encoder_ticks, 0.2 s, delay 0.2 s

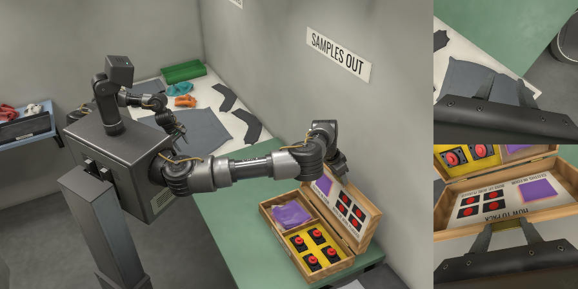R joints 99 56 -111 77 -64 -9 -39, 618 -555 281, 32 -19 -93, 50 86 0, 60. L joints 71 42 -89 102 -64 -25 42, 543 242 161, 27 -14 -95, -94 18 -30, 46. Torso joints 925. Base. Camera -519 -956 1376, 58 53 -61, 61 -78 -9
3170,2687,785,2925,1323,1940,1601,60,2860,2521,1031,3211,1315,1766,2526,46,925,0,0,2048

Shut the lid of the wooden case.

3175,2704,789,2967,1313,1923,1623,57,2860,2521,1031,3213,1314,1765,2527,46,925,0,0,2048
